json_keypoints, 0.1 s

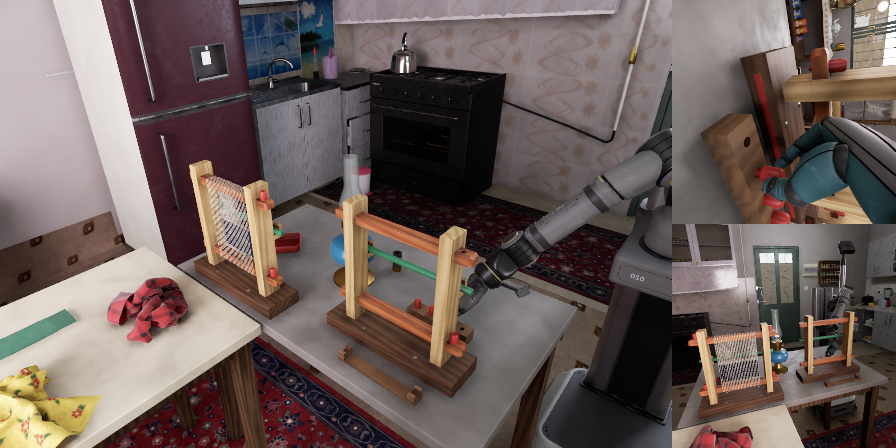R 527 -335 854, 0 -57 -82, 100 0 0, 4, tips 13 27 105, 13 50 106, 6 37 56. Base. Camera 1281 45 1532, -64 -61 -47, -68 73 -4
{"arm": {"points": [527.6, -266.7, 952.1, 515.4, -335.3, 853.7, 539.1, -335.3, 853.6], "thumb": [12.9, 27.1, 104.5], "index": [13.1, 50.1, 105.5], "middle": [5.6, 36.7, 56.5]}, "base": [0.0, 0.0, 0.000]}

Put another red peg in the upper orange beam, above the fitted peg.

{"arm": {"points": [527.7, -266.6, 967.3, 517.2, -335.1, 868.8, 537.2, -335.2, 868.7], "thumb": [14.0, 40.2, 100.6], "index": [15.2, 37.6, 101.3], "middle": [5.6, 36.6, 54.8]}, "base": [0.0, 0.1, 0.000]}
